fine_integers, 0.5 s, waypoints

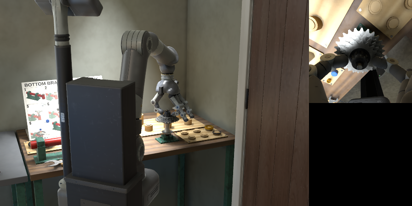R 575 25 123, 0 0 -100, -19 -98 0, 46, tips 0 -36 158, 30 115 165, 0 33 160, -30 116 164. Base. Camera -1137 -600 683, 89 36 -26, 37 -93 -1
57526,2518,12330,31224,-3056,74,4587,0,-3582,15793,3034,11464,16456,0,3335,16024,-3034,11588,16393,0,0,0

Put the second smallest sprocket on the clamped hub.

57479,2536,16760,31225,-3057,75,4640,0,-3573,15810,3034,12465,15695,0,3337,16009,-3034,12601,15555,-7,0,2
